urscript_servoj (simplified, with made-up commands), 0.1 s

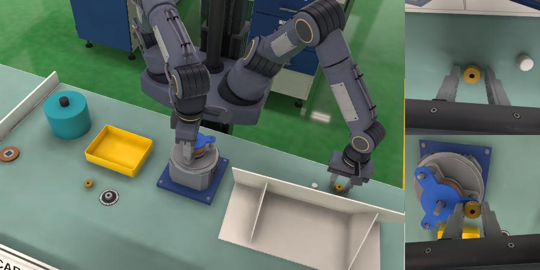R joints -44 54 -8 60 -10 79 -59, 489 112 177, 0 0 -100, 98 18 0, 24. L joints 11 32 -52 99 20 44 -66, 326 533 16, 1 0 -100, 1 -100 0, 36. Torso joints 476. Base. Camera 1066 334 916, -64 -21 -74, -36 93 4
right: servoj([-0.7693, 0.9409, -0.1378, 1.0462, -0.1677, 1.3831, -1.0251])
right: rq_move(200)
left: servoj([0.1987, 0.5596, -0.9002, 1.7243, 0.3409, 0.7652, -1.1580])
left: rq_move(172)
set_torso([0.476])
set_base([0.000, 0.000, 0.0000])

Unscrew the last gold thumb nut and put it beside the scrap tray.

right: servoj([-0.7141, 0.9387, -0.0258, 1.0459, -0.2501, 1.3903, -1.4596])
right: rq_move(255)
set_base([0.000, 0.000, 0.0002])
